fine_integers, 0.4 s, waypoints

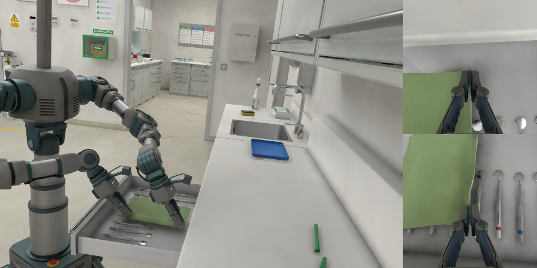R 533 -59 41, 54 32 -78, 51 -86 0, 2. L 697 13 39, 48 18 -86, 34 -94 0, 2. Base. Camera 1228 -785 609, -49 83 -27, 84 53 9
53272,-5896,4066,-27100,-7346,-9535,206,69744,1255,3908,-28976,-5066,-7931,227,0,0,0

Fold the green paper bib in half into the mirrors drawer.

53736,-7002,3493,-27109,-7320,-9442,271,70343,178,3439,-29024,-5100,-7966,460,1,-6,0
